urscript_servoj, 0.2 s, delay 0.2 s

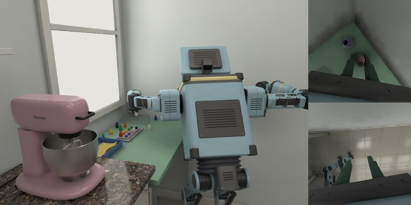R joints 118 109 -76 142 100 -97 48, 262 -434 116, 0 0 -100, -25 -97 0, 42. L joints 114 43 -87 48 82 -71 22, 694 477 17, 25 7 -97, 27 -96 0, 24. Torso joints 361. Base. Camera -1231 402 609, 97 -5 -24, -6 -100 -3
servoj([2.0599, 1.9001, -1.3215, 2.4727, 1.7449, -1.6961, 0.8351]) # right
rq_move(157) # right
servoj([1.9837, 0.7516, -1.5166, 0.8354, 1.4259, -1.2474, 0.3808]) # left
rq_move(198) # left
set_torso([0.361])
set_base([0.000, 0.000, 0.0000])

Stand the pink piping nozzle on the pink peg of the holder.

servoj([2.0172, 0.7871, -1.5065, 0.9053, 1.4152, -1.2948, 0.4113]) # left
rq_move(207) # left
